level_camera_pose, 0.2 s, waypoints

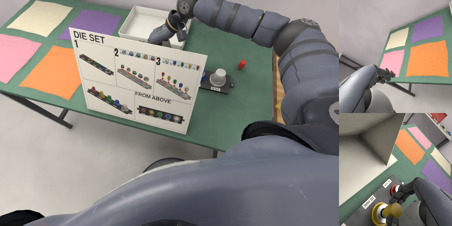R -38 488 480, 5 100 1, -100 5 3, 21, tips 15 28 124, 24 63 125, 6 66 125, -10 43 56, -22 42 51. L -547 242 172, 0 100 0, 34 0 -94, 96, tips 15 12 123, 21 -106 124, 4 -106 125, -13 -107 122, -28 -104 102. Base. Head -20 66. Camera 574, 0 91 41, 100 0 0
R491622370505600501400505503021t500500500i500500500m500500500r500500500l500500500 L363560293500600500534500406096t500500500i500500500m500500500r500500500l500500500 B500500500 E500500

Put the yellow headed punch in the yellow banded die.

R490624370503600500400503503006t502521493i499488496m500489496r500499500l501500500 B500500501
